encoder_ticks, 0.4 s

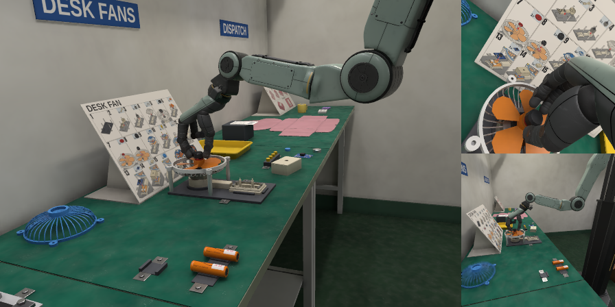R joints 16 12 89 8 -65 -14, 651 -120 910, 0 -1 -100, 100 -6 0, 30, tips 20 31 149, 31 81 150, 8 81 150, -13 49 79. Torso joints 782. Base. Camera 180 750 1156, 38 -89 -25, -92 -38 -6
2232,2190,3063,2138,1303,1888,30,20,31,149,31,81,150,8,81,150,-13,49,79,782,0,0,2048

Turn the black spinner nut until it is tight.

2300,2254,2969,2359,1206,1494,31,20,31,149,31,81,150,8,81,150,-13,49,79,782,0,0,2048
